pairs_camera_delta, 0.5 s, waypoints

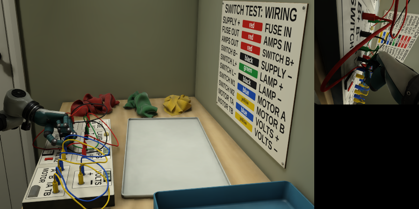R -281 127 1007, 42 73 -54, 87 -16 46, 0, tips 14 39 105, 19 53 108, 6 44 63, -10 43 56, -22 42 51. Base. Camera 503, 0 -95 -31

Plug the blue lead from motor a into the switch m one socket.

position x=-8 y=-19 z=+9 rotation rx=-0.5 ry=+0.0 rz=+0.4 grip=+23 thumb thumb_x=+3 thumb_y=-19 thumb_z=+2 index index_x=-3 index_y=+21 index_z=-1 middle middle_x=+0 middle_y=-1 middle_z=+13 ring ring_x=+0 ring_y=-2 ring_z=+8 little little_x=+1 little_y=-2 little_z=+6 | base forward=+1 left=+0 turn_left=+0.0
